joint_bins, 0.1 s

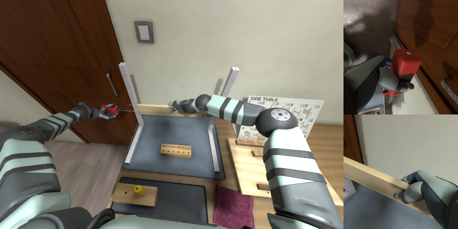R joints 99 16 72 82 34 15 -13, 620 59 199, 3 56 -83, 100 -3 1, 9, tips 8 29 104, 19 50 106, 0 53 108, -11 54 103. L joints 100 56 30 56 -16 -36 111, 644 455 149, 88 -48 -5, 9 7 99, 34, tips 14 -11 106, 22 -56 107, 3 -61 106, -10 -61 102. Torso joints 708. Base. Head 6 48. Camera 136 11 700, 66 6 -74, 10 -100 0

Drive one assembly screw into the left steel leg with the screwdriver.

128 128 128 128 128 128 128 0 128 128 128 128 128 128 128 128 128 128 128 128 128 128 128 129 128 128 128 62 128 128 128 128 128 128 128 128 128 128 128 128 128 128 128 128 128 128
